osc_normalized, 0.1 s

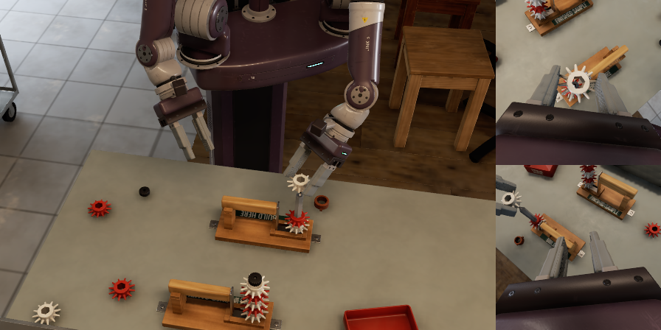R 352 -290 1104, 67 18 -72, 26 -97 0, 36. L 460 -100 1048, 17 -62 -76, -96 -27 1, 55. Base. Camera 1273 -517 2001, -66 24 -71, 34 94 1

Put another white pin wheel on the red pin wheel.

[0.000, 0.000, 0.000, 0.000, 0.000, 0.000, 0.22, 0.002, 0.001, -0.042, 0.000, 0.000, 0.000, 0.03, 0.000, 0.000, 0.000]
